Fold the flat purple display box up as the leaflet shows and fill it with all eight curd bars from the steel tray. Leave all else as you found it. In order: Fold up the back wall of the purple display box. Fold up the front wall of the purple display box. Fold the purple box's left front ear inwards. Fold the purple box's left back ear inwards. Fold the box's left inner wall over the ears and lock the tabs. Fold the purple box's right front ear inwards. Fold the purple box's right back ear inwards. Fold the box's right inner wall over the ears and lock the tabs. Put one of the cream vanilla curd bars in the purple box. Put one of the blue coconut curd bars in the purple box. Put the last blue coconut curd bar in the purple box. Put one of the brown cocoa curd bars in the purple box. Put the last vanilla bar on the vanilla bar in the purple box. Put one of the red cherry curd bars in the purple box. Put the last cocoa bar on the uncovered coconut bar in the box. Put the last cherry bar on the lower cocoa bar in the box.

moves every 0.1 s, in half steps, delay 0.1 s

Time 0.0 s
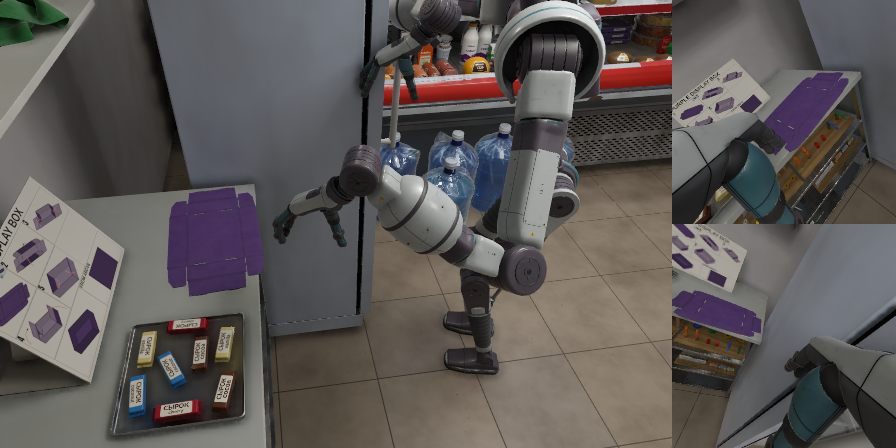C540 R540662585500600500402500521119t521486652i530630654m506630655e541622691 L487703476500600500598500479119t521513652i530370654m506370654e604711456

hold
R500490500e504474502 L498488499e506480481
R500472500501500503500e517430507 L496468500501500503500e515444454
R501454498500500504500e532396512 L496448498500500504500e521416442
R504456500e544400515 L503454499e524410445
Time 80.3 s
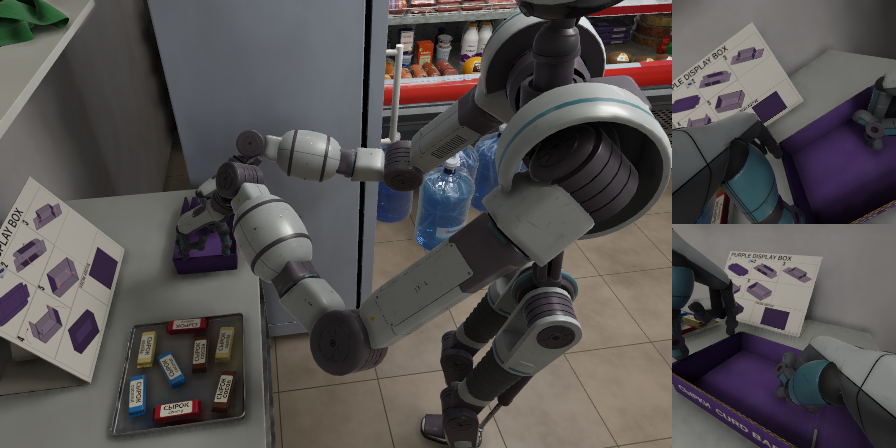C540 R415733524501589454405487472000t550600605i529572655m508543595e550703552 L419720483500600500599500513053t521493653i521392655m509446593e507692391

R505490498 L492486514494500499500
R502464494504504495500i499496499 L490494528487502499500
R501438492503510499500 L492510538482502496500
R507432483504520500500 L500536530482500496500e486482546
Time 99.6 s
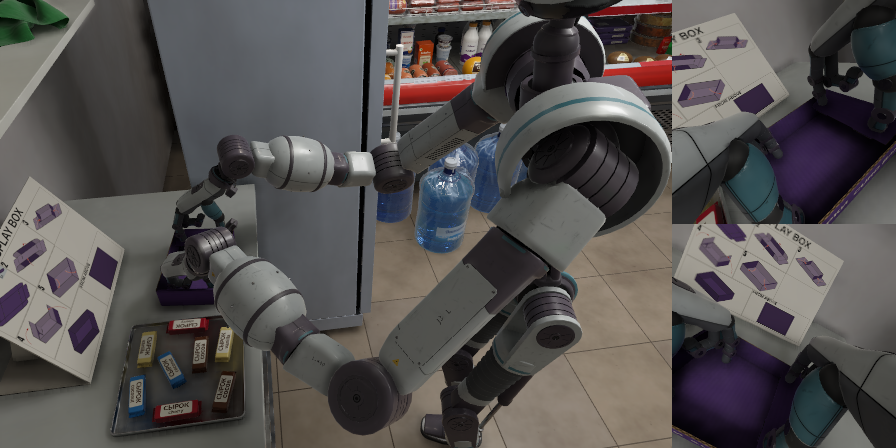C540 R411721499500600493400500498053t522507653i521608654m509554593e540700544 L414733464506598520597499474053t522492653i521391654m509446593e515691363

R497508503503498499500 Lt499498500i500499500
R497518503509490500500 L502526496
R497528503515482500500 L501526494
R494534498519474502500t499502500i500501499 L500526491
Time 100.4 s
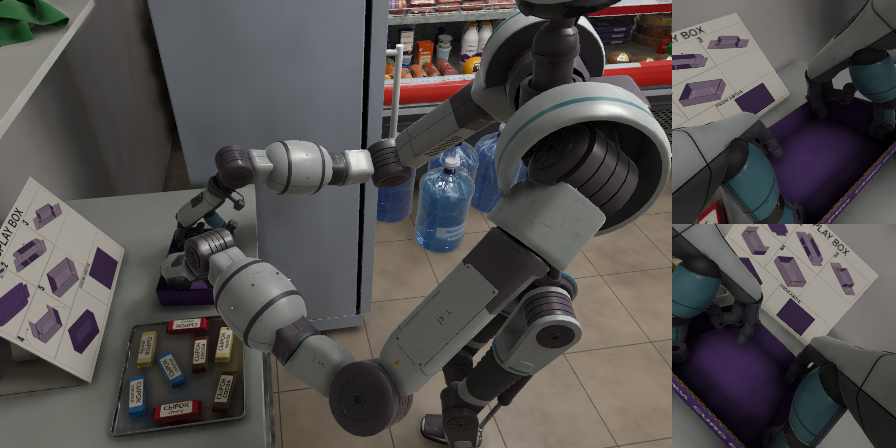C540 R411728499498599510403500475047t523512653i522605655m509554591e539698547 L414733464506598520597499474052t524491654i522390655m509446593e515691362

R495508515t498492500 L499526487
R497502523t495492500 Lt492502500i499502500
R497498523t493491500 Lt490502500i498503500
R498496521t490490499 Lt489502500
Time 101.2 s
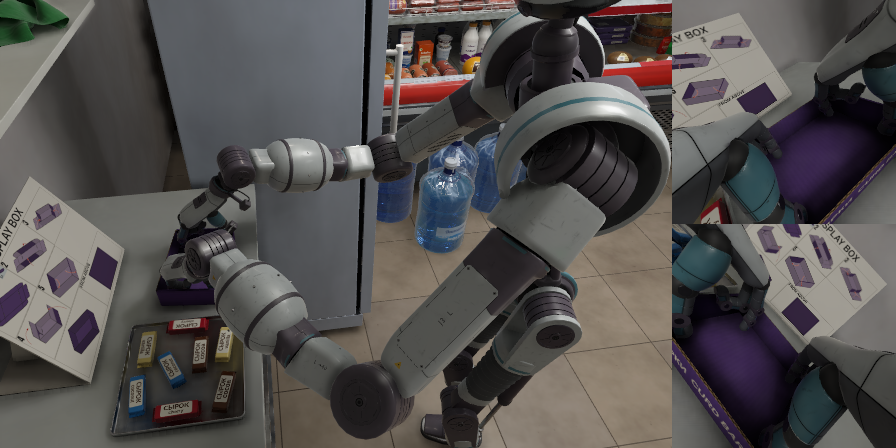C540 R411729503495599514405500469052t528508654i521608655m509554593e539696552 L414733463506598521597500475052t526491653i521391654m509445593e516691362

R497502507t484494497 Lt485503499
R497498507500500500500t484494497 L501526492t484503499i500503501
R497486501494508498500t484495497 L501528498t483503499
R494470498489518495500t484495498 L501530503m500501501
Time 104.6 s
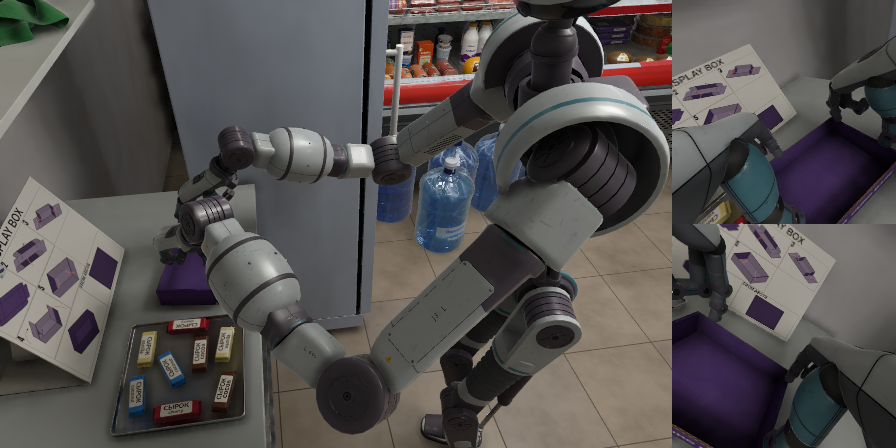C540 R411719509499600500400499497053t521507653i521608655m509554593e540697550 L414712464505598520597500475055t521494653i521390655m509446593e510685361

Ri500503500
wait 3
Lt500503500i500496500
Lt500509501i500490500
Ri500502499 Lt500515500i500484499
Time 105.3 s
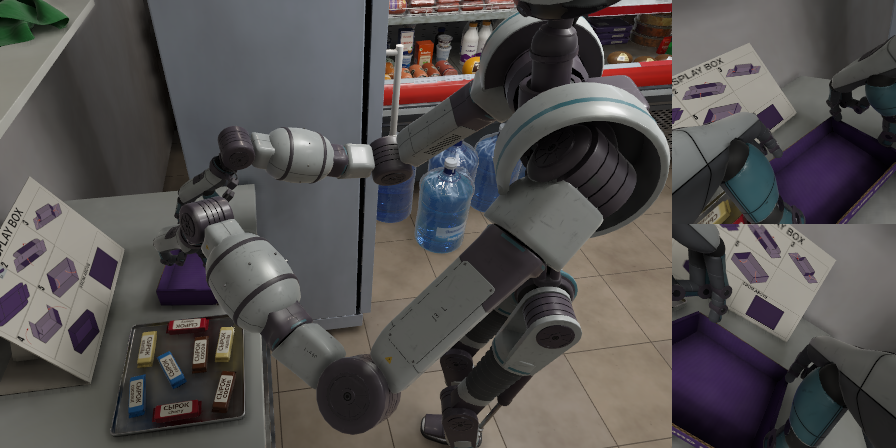C540 R411719509499600500400499497053t521508653i521609655m509554593e540697550 L414713464505598520597500475056t521494653i521389655m509446593e510685361

Lt500515499i500485498
Lt500511498
Ri500501500
hold
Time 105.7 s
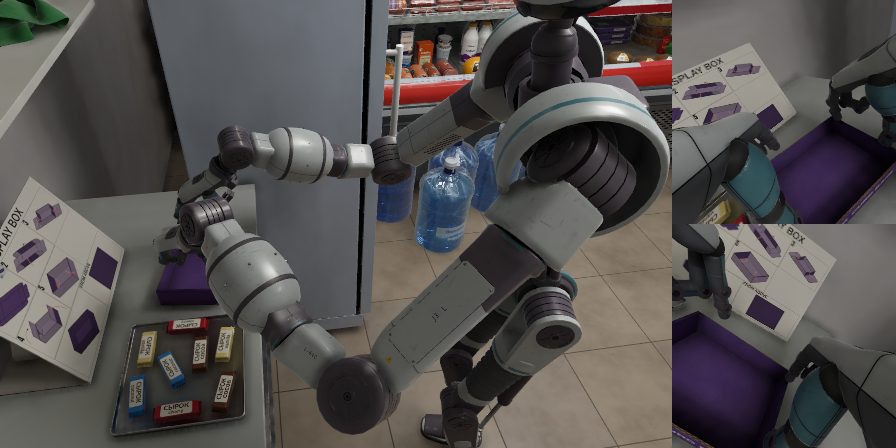C540 R411719509500600500400500497054t521508653i521609654m509554593e540697550 L414713464505598520597500475083t521513652i521371653m509446593e510685361

hold
R502496501498500499500i500501501 L488502467500492500500t500498501i500502501
R503482503496502498500t501500501i500503501 L478502430498484499500t500495501i500505501
R510468507494504499500t500498500i500501500 L470500404498478499500t500492501i500509501
R520464509494504499500 L470500398498476499500t500490501i500510501
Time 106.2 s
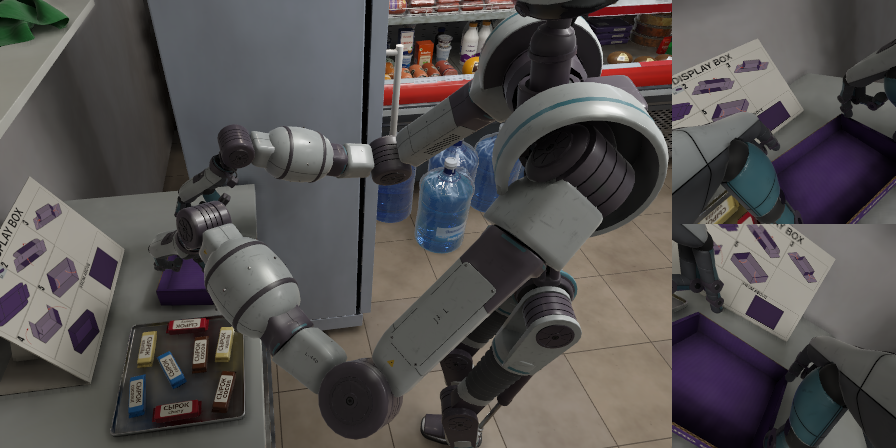C540 R411718509500600499400500498054t522509653i521611655m509554593e540697550 L412713458504598520598500480082t521512652i521374654m509446593e512685358

R540470518494504499500i500499500 L468506388497474501500t500488500i500510500
R554474526494504499500t500499500 L466512383496472500500i500510500e521486452
R568476534496506500500 L465520389496474500500t500496499i500510500e518486458
R575476537496506498500 L469528397497478501500t500499498i500510500
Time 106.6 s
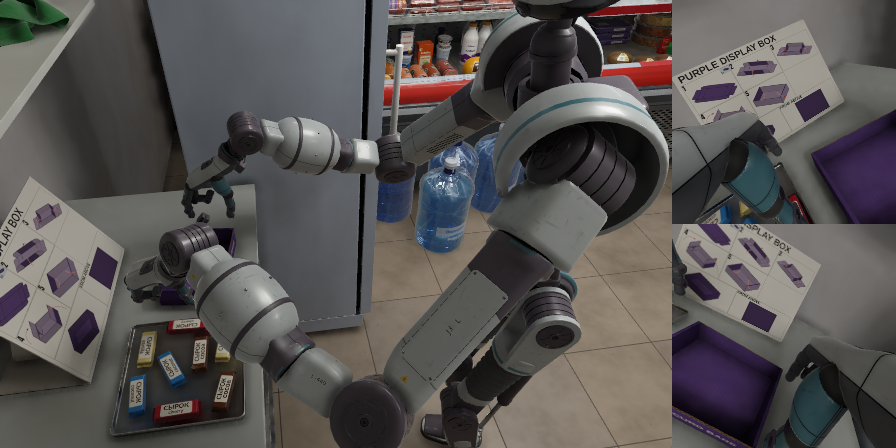C540 R418710512500600494400500501056t522506653i521611655m509554593e544699555 L405714435500598519600500499060t521497655i521387654m509446593e516683349

R582480538494506498500 L474540410498482499500t500495500i500511500
R580480537494506498500 L478540425498486499500t500492500i500511500
R577480538 L487528455497492501500t500490500i500511500
R568484534497504497500 L495512482t500489500i501510500
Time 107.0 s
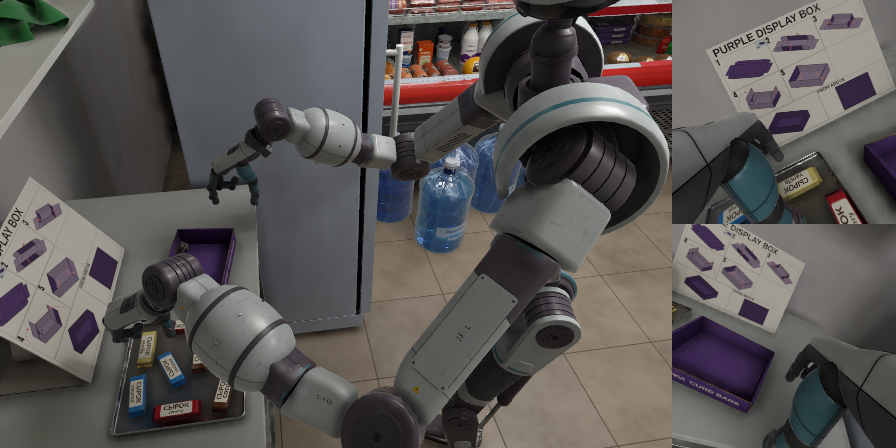C540 R434705520499600491400499505056t522506653i521610655m509554593e557702563 L398720416499598518599499512049t521493653i521401655m509446593e519682343

R543490521 Lt500489500i500505500
R516498509499502497500 Lt500489500i500504500
Lt500490500i500502500
Lt500499500i500505500m500500499
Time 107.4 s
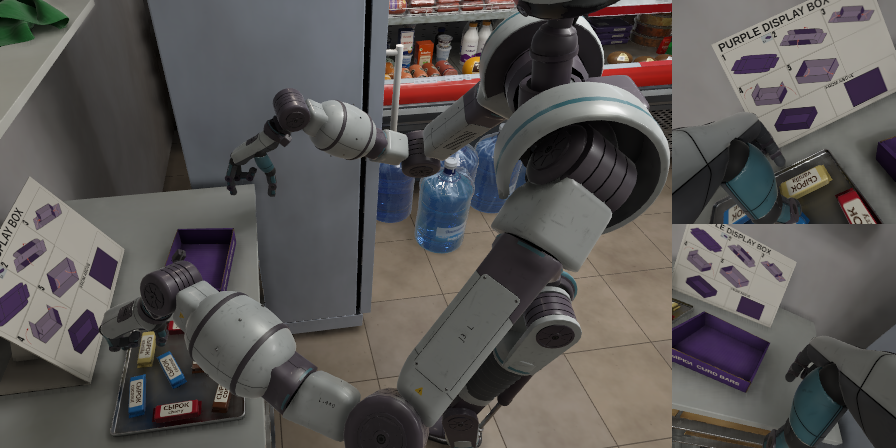C540 R444702525499599489400500507056t522506653i521610655m509554593e564703567 L398721414497598517599500513032t521480653i522409655m509446593e520682342

Lt501492499i502513498m500500497
Lt500499500i500500501m500499500
R504500500 Lt500497500i500499500
R506498501 L504498502i499493501
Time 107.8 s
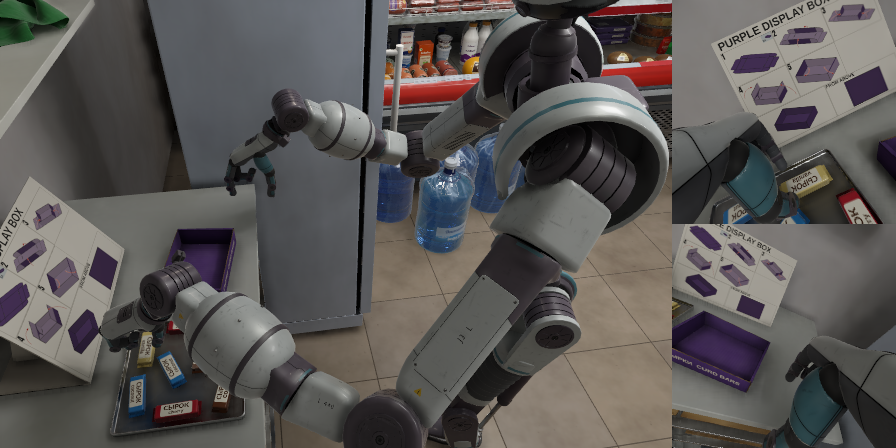C540 R444703524500599490400501507056t522506653i521610655m509554593e564703567 L398722414497599517599500513021t522473653i523418654m509446591e520682342

L502498501
hold
L500500500
hold
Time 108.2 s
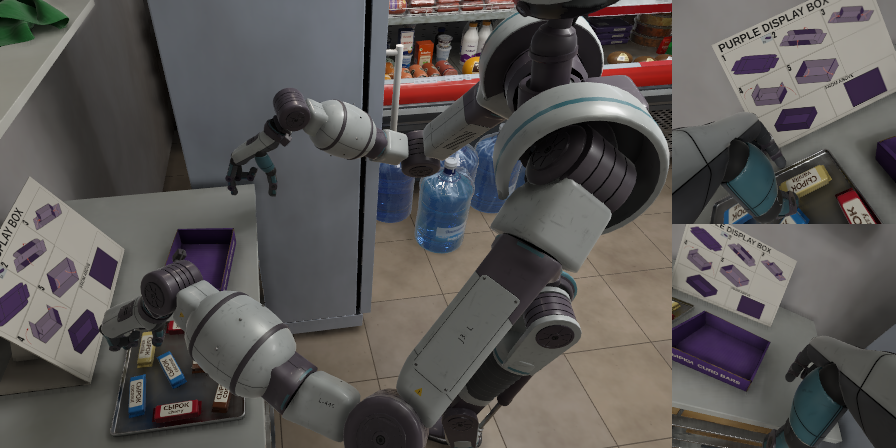C540 R444702525500599490400501507056t522506653i521610655m509554593e564703567 L398721414497599517599500513025t521473653i522411655m509445593e520682342

L499502502
L498514514
L496528529501498498500
L496538529
L496540518
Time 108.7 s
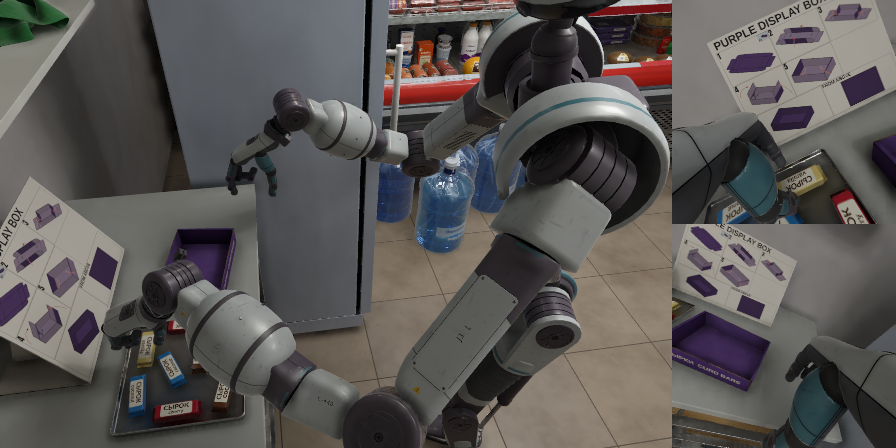C540 R445702524500599490400501507056t522506653i521610655m509554593e564703567 L398724417498598517599500514025t521473653i522411655m509445593e519684345

L500540504
L502534501
L500520500
hold
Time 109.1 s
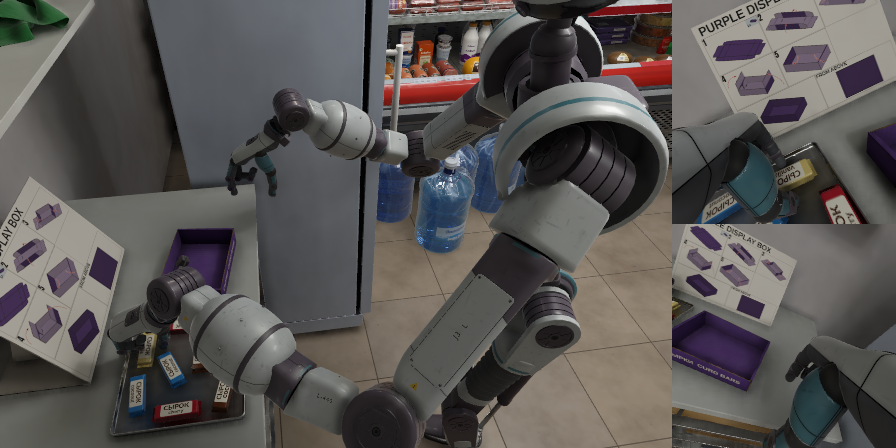C540 R444702525500599490400501507056t522506653i521610655m509554593e564703567 L397731419498598517599499514025t521473653i522411655m509445593e520686348

hold
hold
Lt500497500i500502500
Lt500494500i501506500
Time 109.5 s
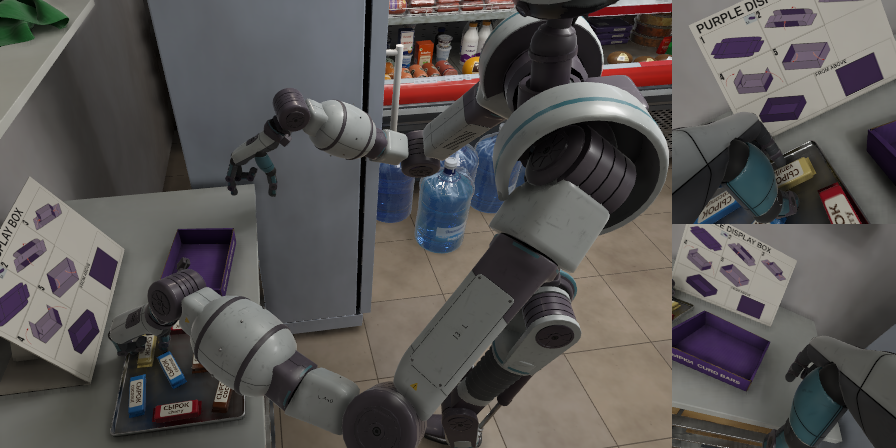C540 R444702525500599490400501507056t522506653i521610655m509554593e564703567 L397732419498598517599499514024t521473653i522411655m509445593e520687348

Lt500494500
Lt500495500i501506500
Lt500496500i500506500
Lt500496500i500506500
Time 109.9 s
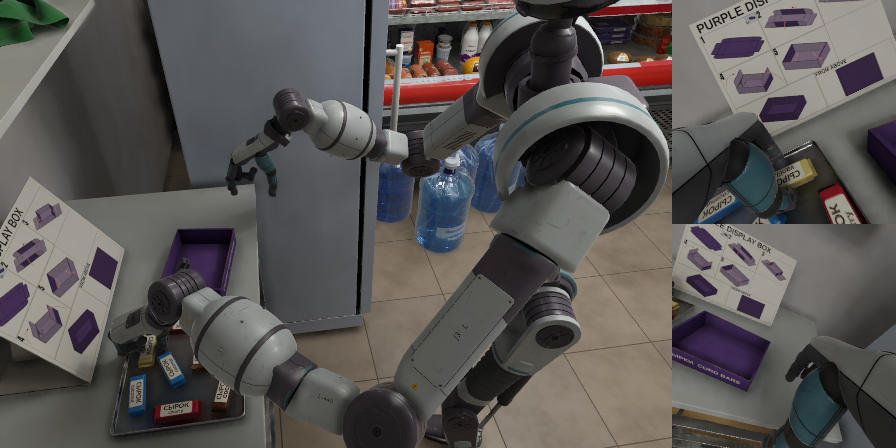C540 R444702525500599490400501507056t522506653i521610655m509554593e564703567 L397732419498598517599499514015t522467653i523418655m509445593e520687348

Lt500499499i500502499
Lt500496499i501505499m500501497
Lm500501496
Lt500494499i501505499
Lm500500496
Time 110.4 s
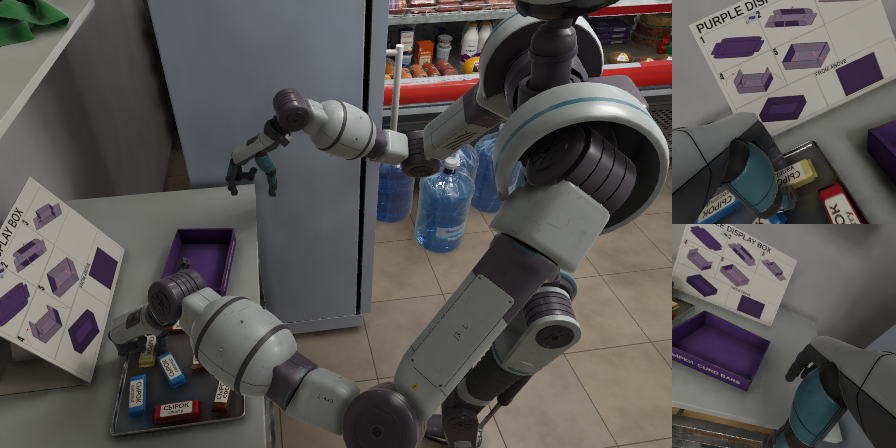C540 R444702525500599490400501507056t522506653i521610655m509554593e564703567 L397732419498598517599499514013t521466653i523420655m509446591e520687348

Lm500500496
Lm500500496
hold
Lt501495499m500499497
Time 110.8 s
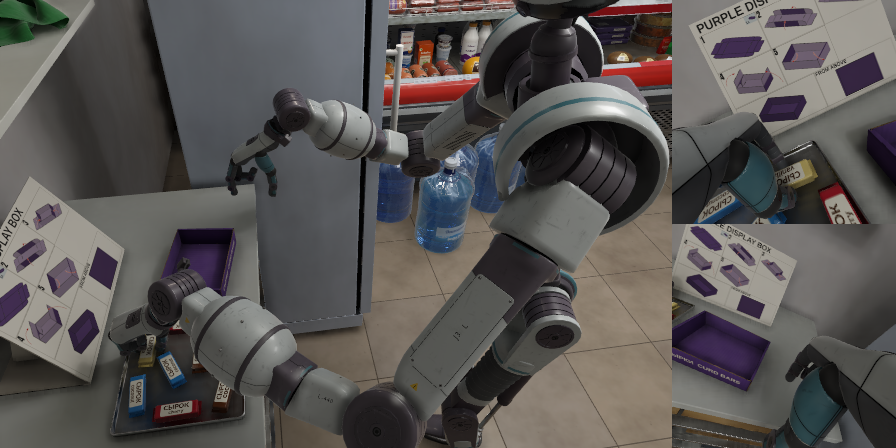C540 R444702525500599490400501507056t522506653i521610655m509554593e564703567 L397732419498598517599499514013t521466653i524420655m509446586e520687348

hold
L499500497
hold
hold
hold
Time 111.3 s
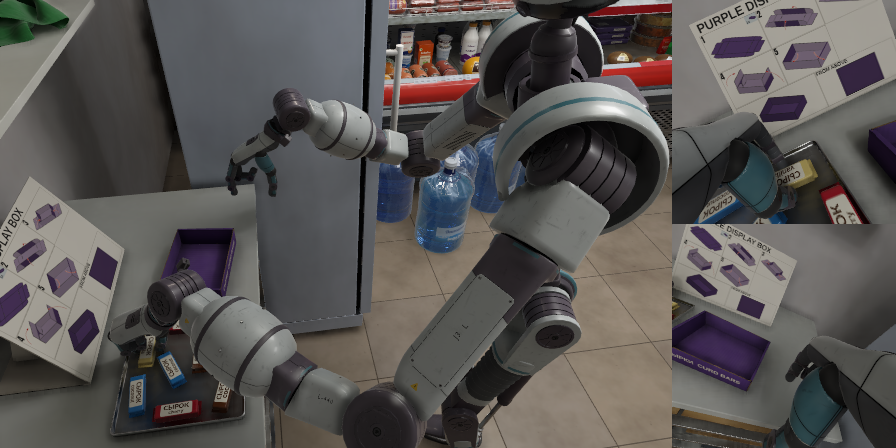C540 R444702525500599490400501507056t522506653i521610655m509554593e564703567 L397732419498598517599499514013t521466653i524420655m509445583e520687348

L501482503
L501466503e491486490
L500450504499500502500
L502448510
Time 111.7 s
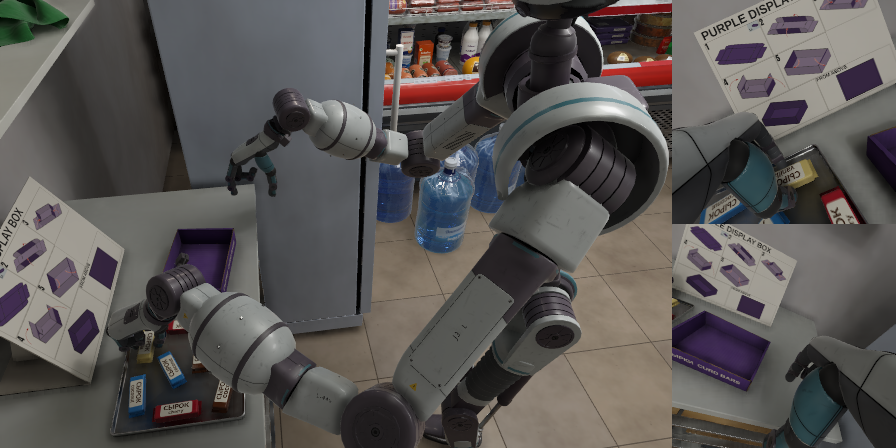C540 R444702525500599490400501507056t522506653i521610655m509554593e564703567 L397728419498598517599500514013t521466653i524420655m509445583e519686347

L506440527501502503500
L508436547500504504500
L512448577499504506500
L515464605499506508500
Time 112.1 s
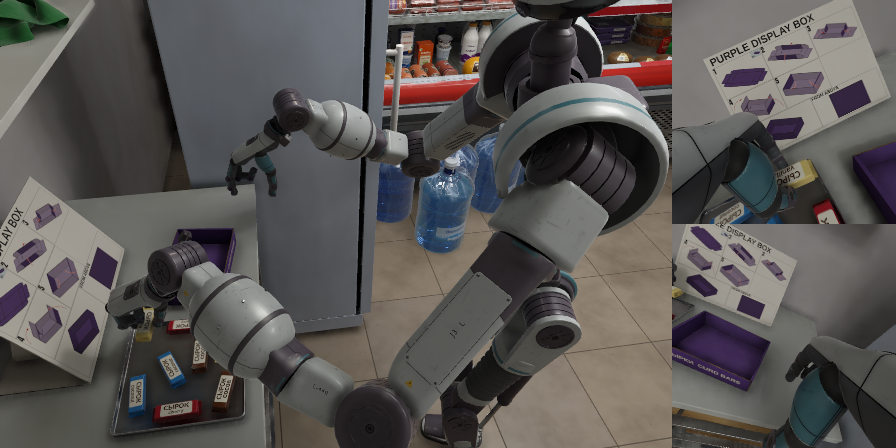C540 R444702524500599490400501507056t522506653i521610655m509554593e564703567 L398715426495598517599503513013t521466653i524420655m509445583e517683347

L520482624499506508500e476516559
L522488630498506510500e478516567
L521494631498508510500e481520573
L523500632500508511500e484522578
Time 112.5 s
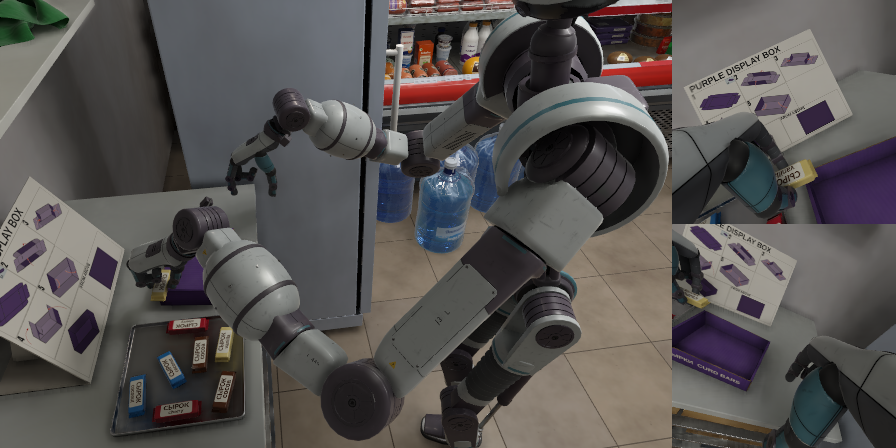C540 R444702525500599490400501507056t522506653i521610655m509554593e564703567 L402711451489598517599509508013t522466653i524420655m509445583e512686359

L523506628500506509500e485522579
L521504622500506511500e488520578
L519506611500506509500e492516573
L518512599499506508500e495514566
